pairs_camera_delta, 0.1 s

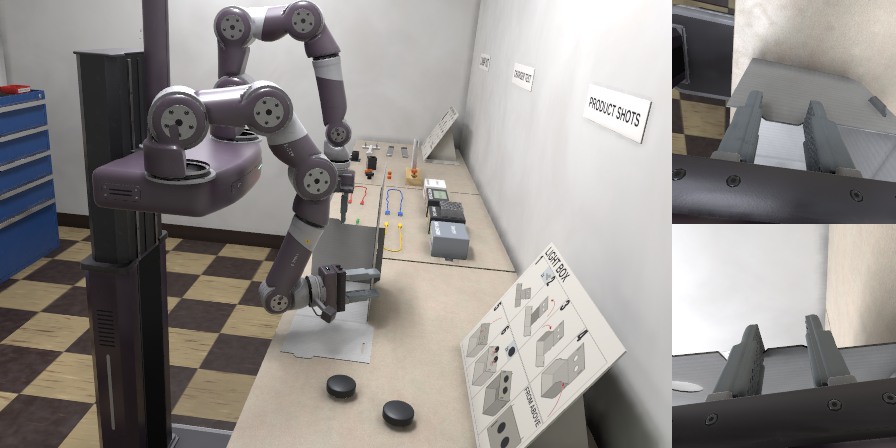R 83 134 1273, 95 -8 30, -2 95 32, 39. L -6 -20 1487, -6 94 33, 99 9 -8, 39. Base. Camera 651, 7 -94 -33

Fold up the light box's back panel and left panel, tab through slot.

R: position x=+0 y=+0 z=+1 rotation rx=-0.2 ry=-0.2 rz=+0.4 grip=+13 | L: position x=+0 y=+0 z=+0 rotation rx=-0.1 ry=+0.1 rz=-0.1 grip=-4 | base forward=+0 left=+0 turn_left=+0.0
